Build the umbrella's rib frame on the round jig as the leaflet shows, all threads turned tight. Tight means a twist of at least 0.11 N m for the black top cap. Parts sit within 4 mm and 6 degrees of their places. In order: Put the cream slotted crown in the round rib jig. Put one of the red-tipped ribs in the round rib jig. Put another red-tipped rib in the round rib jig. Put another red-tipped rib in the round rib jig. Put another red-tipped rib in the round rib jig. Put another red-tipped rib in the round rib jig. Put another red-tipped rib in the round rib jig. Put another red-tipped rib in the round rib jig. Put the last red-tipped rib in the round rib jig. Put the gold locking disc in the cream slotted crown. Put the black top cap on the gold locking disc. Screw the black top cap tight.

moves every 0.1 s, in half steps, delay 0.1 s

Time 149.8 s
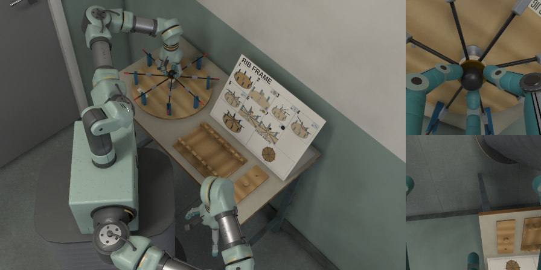C556 R523841396500600500492500600142t500418647i571541647m429541647e536799329 L486872581500600500402500480027t500521647i519489647m481489647e421790564

L499498498500588500500t500497498i494503497m505503497
L499498498500616500500t500494497i491506495m509505495
L499496498500636500500i493505496m507504497
L499496498500644500500t500494498i492506496m508504497e508494500
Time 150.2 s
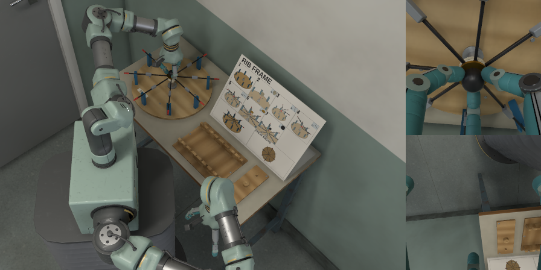C556 R523841396500600500492500600142t500418647i571541647m429541647e536799329 L486873581500600500408500539023t500519645i517490646m482490645e422789564

L499496498500646500500t500493498i491506496m509505497
L497496497500646500500t500492497i489507495m511505495
L497496497500646500500t500491496i488507494m512506494e506494500
L496496499501646498500
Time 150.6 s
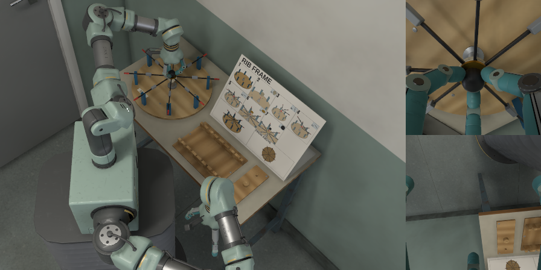C556 R523841396500600500492500600142t500418647i571541647m429541647e536799329 L486873581500600500469500595022t500519646i517490646m483490646e422787564

L499496498501646498500
L497496497500646500500
L499496498502646501500e506498502
L497496497500644500500
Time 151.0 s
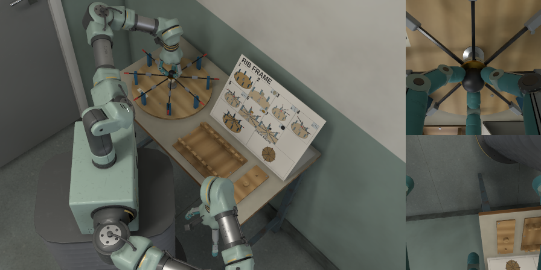C556 R523841396500600500492500600142t500418647i571541647m429541647e536799329 L486873581500600500552500586022t500519645i517490646m483490645e423786563

L499496498500644500500
L496496499500646500500
L496496499500646500500
L496496499500646500500e502500501
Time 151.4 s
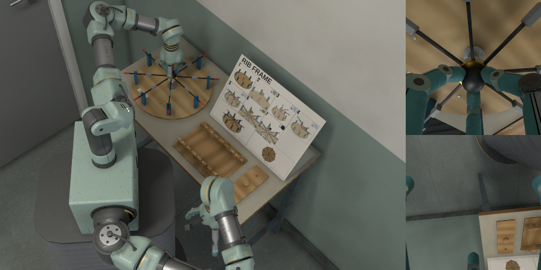C556 R523841396500600500492500600142t500418647i571541647m429541647e536799329 L486873581500600500598500517022t500519645i517490646m483490645e424784563

L497496497500646500500
L499496498500646500500
L497498497500646500500
L499498498500646500500
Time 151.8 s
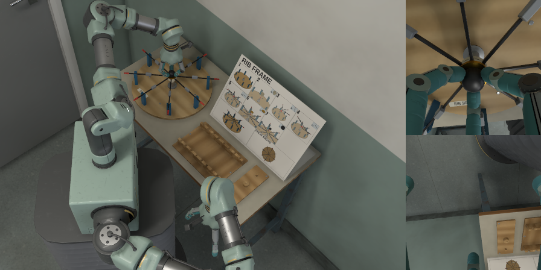C556 R523841396500600500492500600142t500418647i571541647m429541647e536799329 L486873581500600500578500437022t500519645i517490646m483490645e424784563

L498498499500646500500
L498496499500646500500
L496496499500646500500e502500501
L496496499501642498500i489508494m511506495
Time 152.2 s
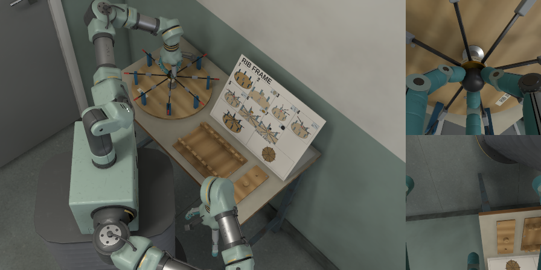C556 R523841396500600500492500600142t500418647i571541647m429541647e536799329 L486873581500600500504500400022t500519645i517490646m483490645e425782563

L496496499501626498500
L499496498500604500500
L499496498502576501500
L499496498502552501500
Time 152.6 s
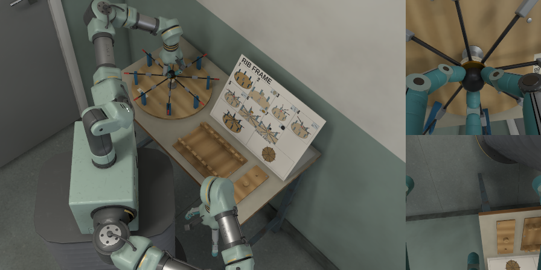C556 R523841396500600500492500600142t500418647i571541647m429541647e536799329 L486873581500600500442500418022t500519645i517491646m483490646e425781563

L498496499500530500500
hold
L498496499500504500500
hold
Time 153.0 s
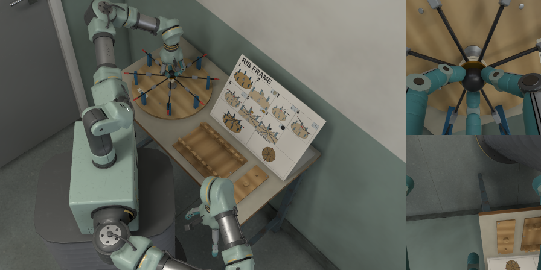C556 R523841396500600500492500600142t500418647i571541647m429541647e536799329 L486873581500600500432500427022t500519645i517491646m483490646e425781563

hold
L497496497500496500500t500493497i491505496m508505496
L497496497500490500500t500498499i497502499m503502499
L497496497500474500500t500501500i501500500m499500500
L499498498500454500500t500502500i502499500m498499500
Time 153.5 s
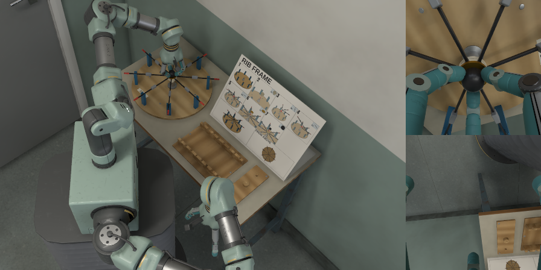C556 R523841396500600500492500600142t500418647i571541647m429541647e536799329 L486873581500600500434500425024t500520646i518490646m483490646e425781563

L499498498500418500500t500503500i502498500m497498500
L499498498500388500500i502498500e501510502
L499496498500364500500
L499496498500356500500
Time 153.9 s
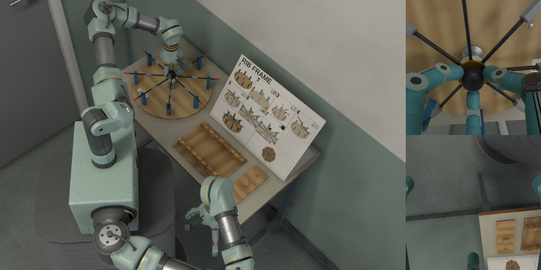C556 R523841396500600500492500600142t500418647i571541647m429541647e536799329 L486873581500600500478500403030t500523646i520489646m480488646e425782563

L498496499500354500500t500501500i501499500m499500500e497514503
L498496499500354500500t500502500i501499500m499499500
L499496498500354500500i501499500m498499500
L497498497500352500500t500502500
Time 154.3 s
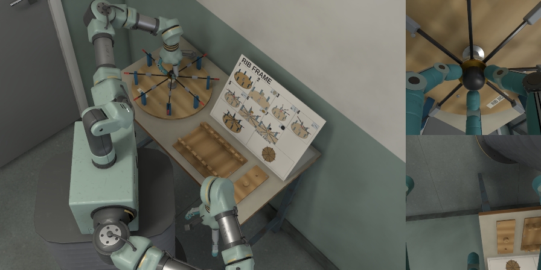C556 R523841396500600500492500600142t500418647i571541647m429541647e536799329 L486872581500600500559500419033t500524646i521488646m479488646e424783563

L499498498500352500500t500501501
L499498498500352500500e495516503
L499496498500354500500i501500500
L499496498500354500500
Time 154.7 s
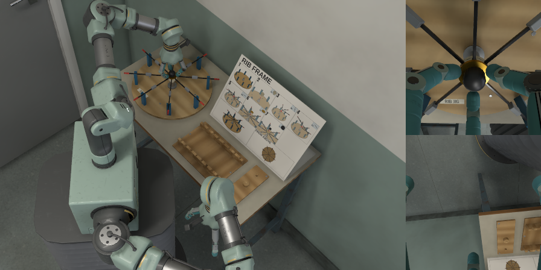C556 R523841396500600500492500600142t500418647i571541647m429541647e536799329 L486873581500600500600500492035t500526647i522487646m478487646e423785563

L499496498500354500500
L499496498500352500500
L499496498500352500500
L499496498500352500500e501512502
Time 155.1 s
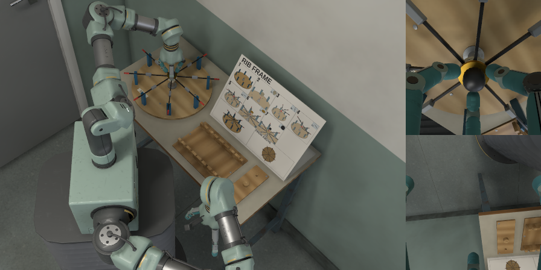C556 R523841396500600500492500600142t500418647i571541647m429541647e536799329 L486873581500600500571500571035t500526647i523487646m478487646e423785563

L499498498500354500500
L497498497500354500500
L496498499500354500500e497518503
L499496498500352500500
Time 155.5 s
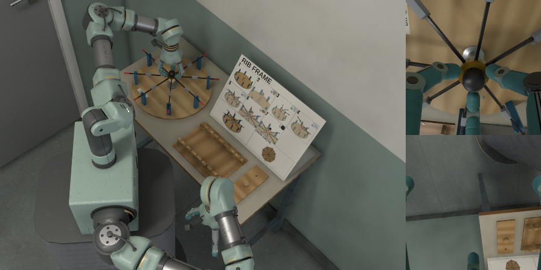C556 R523841396500600500492500600142t500418647i571541647m429541647e536799329 L486873581500600500493500600035t500526647i523487646m478487646e422787563

L499496498500352500500
L499496498500352500500
L499496498500354500500
L499496498498356499500
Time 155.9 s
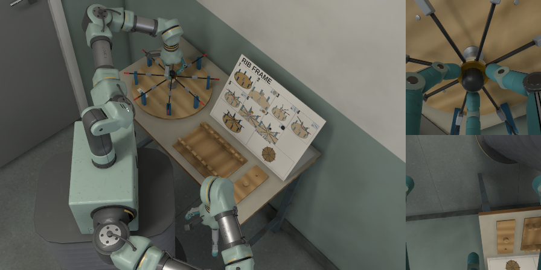C556 R523841396500600500492500600142t500418647i571541647m429541647e536799329 L486873581500600500419500559035t500526647i523487646m478487646e421789564

L499496498500374500500
L498498499500396500500
L499498498500424500500
L499498498500448500500e499512502
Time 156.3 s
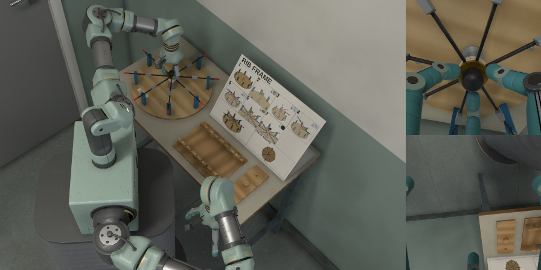C556 R523841396500600500492500600142t500418647i571541647m429541647e536799329 L486873581500600500400500492035t500526647i523487646m478487646e421790564

L499496498500470500500
hold
hold
hold
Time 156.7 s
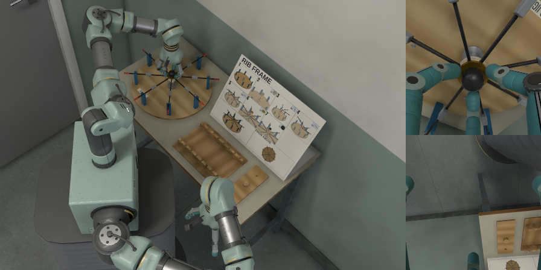C556 R523841396500600500492500600142t500418647i571541647m429541647e536799329 L486873581500600500404500474035t500526647i523487646m478487646e421791564

L499496498501504498500t500495500i497502500m503502500
L499496498501512498500i496502500
L496496499500530500500t500494500m503502501
L496498499500554500500i496502500m503502500
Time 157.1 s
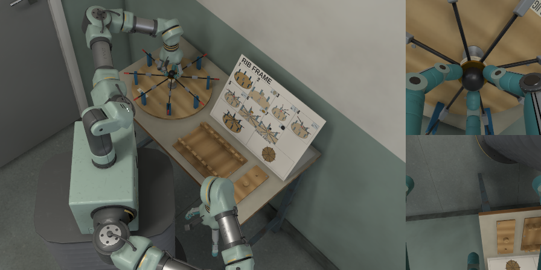C556 R523841396500600500492500600142t500418647i571541647m429541647e536799329 L486872581500600500402500480028t500521647i520489646m480488646e421790564

L498498499500584500500m504502500
L499498498500610500500t500496498i496502498m504503498
L499498498500626500500t500492496i491505495m509505495
L499496498500634500500t500489495i487508493m513506493
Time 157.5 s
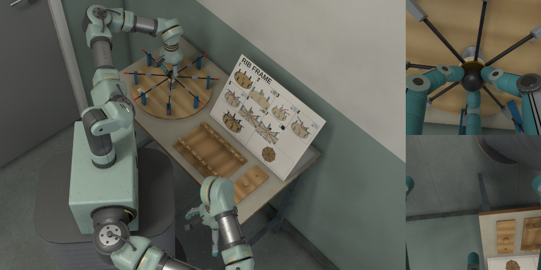C556 R523841396500600500492500600142t500418647i571541647m429541647e536799329 L486873581500600500407500536023t500518646i517489646m482490646e422789564

L499496498501636498500i489508494e502500501
L499496498502636499500
L499496498502636499500i489508494
L499496498502636501500
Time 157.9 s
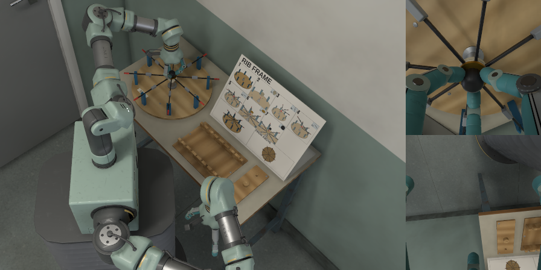C556 R523841396500600500492500600142t500418647i571541647m429541647e536799329 L486873581500600500460500592022t500518646i517490646m482490646e422788564

L499496498500634500500
L497496497500634500500
L497496497500634500500
L497496497500636500500e504500501
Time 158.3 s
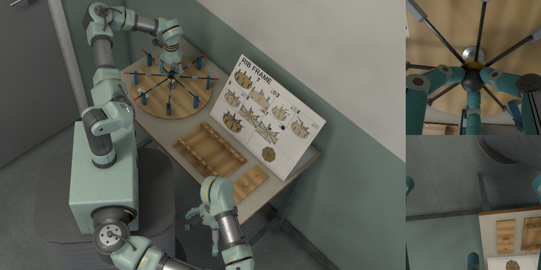C556 R523841396500600500492500600142t500418647i571541647m429541647e536799329 L486873581500600500537500593022t500518646i517490646m482490646e423786563

L497496497500636500500
L497496497500634500500i490509494
L497496497500620500500
L497496497500604500500
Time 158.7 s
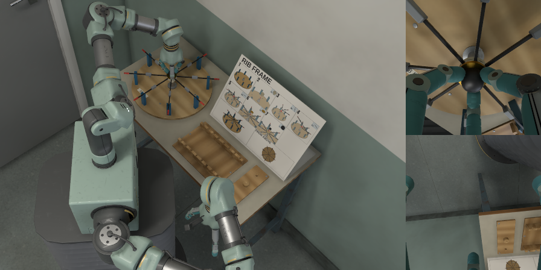C556 R523841396500600500492500600142t500418647i571541647m429541647e536799329 L486873581500600500592500540022t500518646i517490646m483490645e423785563

L499496498500580500500
L497496497502560501500
L497496497502546501500
L497496497500542500500
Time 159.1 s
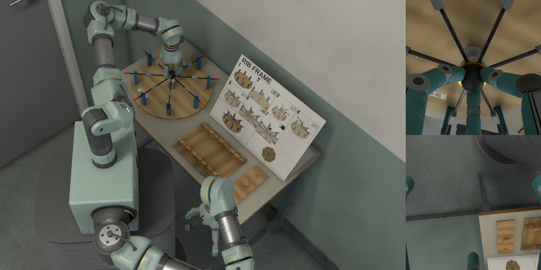C556 R523841396500600500492500600142t500418647i571541647m429541647e536799329 L486873581500600500600500500022t500518646i517490646m483491645e424784563

L496496499500542500500
L496496499500542500500
L496496499500540500500
L497496497500540500500i490509494m512503495
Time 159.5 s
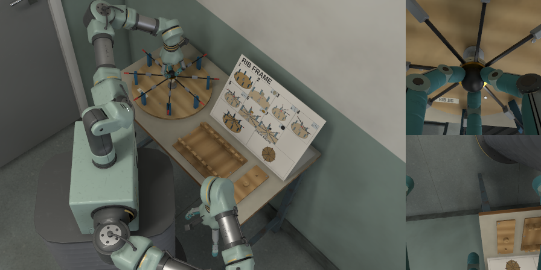C556 R523841396500600500492500600142t500418647i571541647m429541647e536799329 L486873581500600500597500476022t500518646i516490645m482492645e424783563

L497496497500542500500
L497496497500540500500e503508503
L497496497500532500500i491511495m513502495
L497496497500524500500
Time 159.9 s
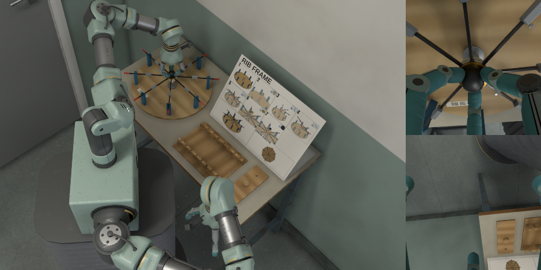C556 R523841396500600500492500600142t500418647i571541647m429541647e536799329 L486873581500600500589500455022t500518646i516490645m482491646e424784563

L496496499500518500500
L496498499500516500500
L496498499502514501500
L497498497502514501500
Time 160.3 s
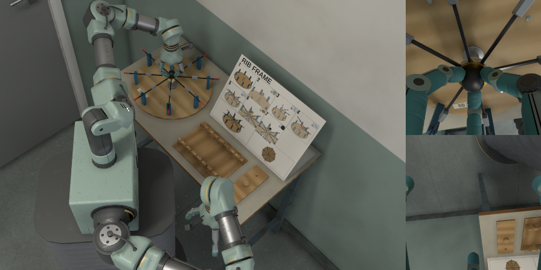C556 R523841396500600500492500600142t500418647i571541647m429541647e536799329 L486873581501600500584499446022t500518646i516490646m482491646e424784563

L497496497500514500500i491512494m513502495
L496496499500514500500
L496498499500514500500
L496498499500514500500
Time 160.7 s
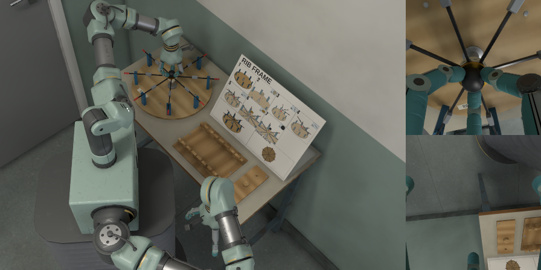C556 R523841396500600500492500600142t500418647i571541647m429541647e536799329 L486873581501600500579499439022t500518646i516490646m482491646e424783563

L496498499500514500500
L496496499499514502500
L496496499501514502500
L496498499502514501500
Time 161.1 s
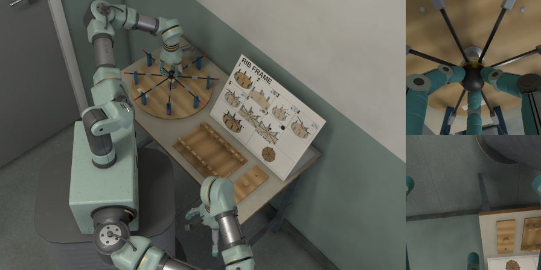C556 R523841396500600500492500600142t500418647i571541647m429541647e536799329 L486873581500600500574500433022t500518646i516490646m482492646e424783563

L497498497500514500500i492513494m514500495
L497496497500498500500
hold
hold
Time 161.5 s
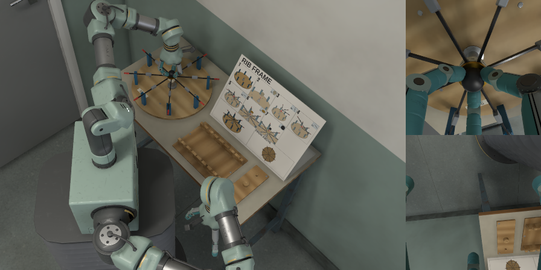C556 R523841396500600500492500600142t500418647i571541647m429541647e536799329 L486873581500600500573500432022t500518646i517491646m483491646e424783563

hold
hold
L498496499500498500500t500491496i492508495m510502496
L498496499500494500500t500497499i497504499m504501499
L498496499500492500500t500501500i501500500m499500500
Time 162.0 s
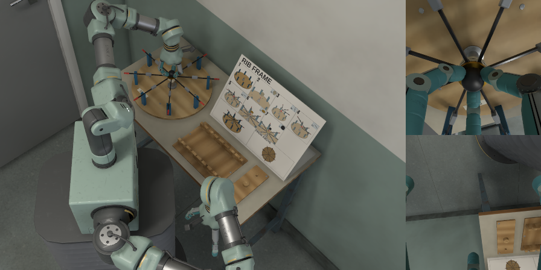C556 R523841396500600500492500600142t500418647i571541647m429541647e536799329 L486873581500600500574500433022t500518646i517491646m483491646e424783563

L499496498500490500500t500502500i502499500m499499500
L499498498500492500500t500503500i503499500m498498500
L499498498500494500500t500504500i504498500m497497500
L499498498500496500500t500511500i509494500m490494500
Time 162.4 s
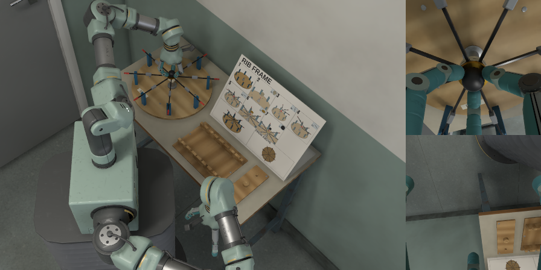C556 R523841396500600500492500600142t500418647i571541647m429541647e536799329 L486873581500600500578500437028t500522647i520490646m481489646e424783563

L499494498500496500500t500519500i516490500m484490500
L499478498t500517500i514491500m485491500
L497458497i510494500
L495428496500498500500t500504500
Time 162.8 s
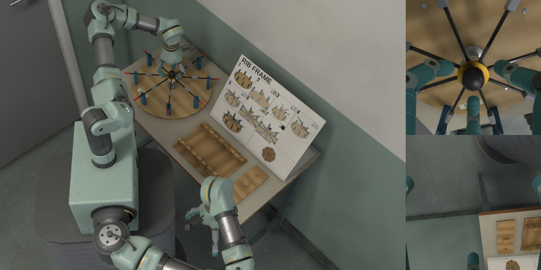C556 R523841396500600500492500600142t500418647i571541647m429541647e536799329 L486871581500600500579500439063t500540647i534480646m466480646e424782563

L491406493501494498500
L480394482500482500500
L469396470500468500500e459448469
L459408463500458500500e453454468
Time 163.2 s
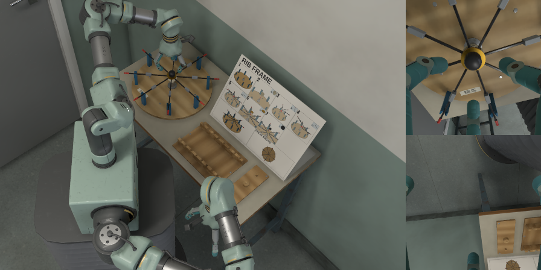C556 R523841396500600500492500600142t500418647i571541647m429541647e536799329 L484856579500600500582500443069t500542647i537479646m463479646e419774559

L457424461500456500500e453462468
L464444467500462500500
L472462475500472500500
L483478487500484500500
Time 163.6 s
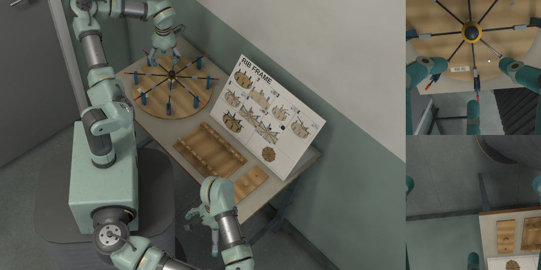C556 R523841396500600500492500600142t500418647i571541647m429541647e536799329 L478844574500600500594500465069t500542647i537479646m463479646e411768554

hold
hold
hold
hold
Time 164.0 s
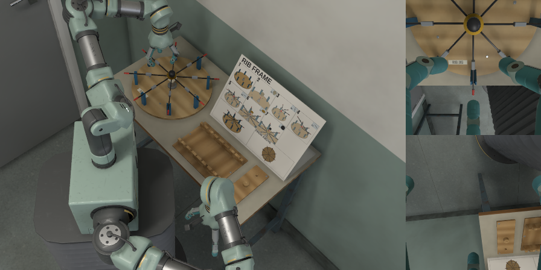C556 R523841396500600500492500600142t500418647i571541647m429541647e536799329 L477843573500600500595500469069t500542647i537479646m463479646e410767553

hold
hold
hold
hold
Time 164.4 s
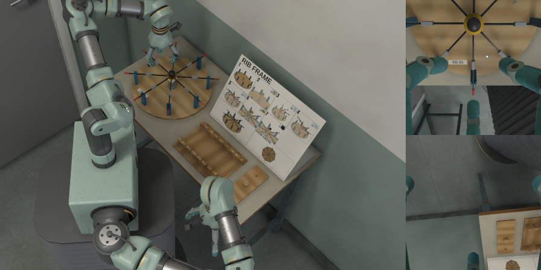C556 R523841396500600500492500600142t500418647i571541647m429541647e536799329 L476843573500600500595500469069t500542647i537479646m463479646e410767553

hold
hold
hold
hold
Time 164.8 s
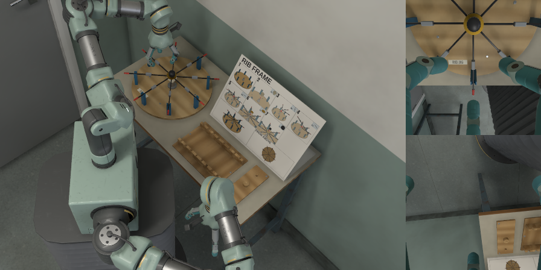C556 R523841396500600500492500600142t500418647i571541647m429541647e536799329 L476843573500600500595500469069t500542647i537479646m463479646e410767553

done
